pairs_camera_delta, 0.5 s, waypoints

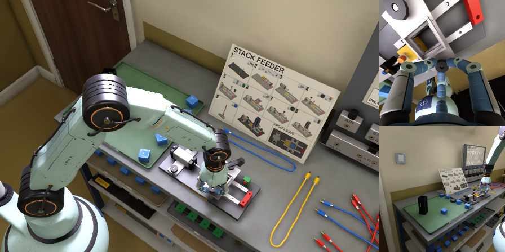R 77 205 1256, 1 60 80, -17 79 -59, 21, tips 0 -19 146, 16 9 146, -16 8 146. Base. Camera 2104, -1 -60 -80

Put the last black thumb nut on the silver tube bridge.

position x=+1 y=+2 z=+0 rotation rx=+0.5 ry=+34.8 rz=+46.1 grip=-15 thumb thumb_x=+1 thumb_y=+10 thumb_z=-4 index index_x=-14 index_y=-8 index_z=-7 middle middle_x=+13 middle_y=-5 middle_z=-6 | base forward=+0 left=+0 turn_left=+0.0
